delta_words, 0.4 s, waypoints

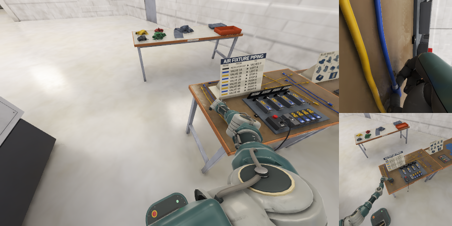R 482 700 465, 38 70 -61, 86 -3 51, 2, tips 16 34 106, 19 59 107, 6 43 70, -10 40 62, -21 39 56. Base. Head -23 50. Camera 1562, 0 77 63, 100 0 0

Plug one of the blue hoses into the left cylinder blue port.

R left 1 down 2 near 1 tipaway 0 close 2t505525484i505477484m500500496r500500497l502498501 B500500500 E500499
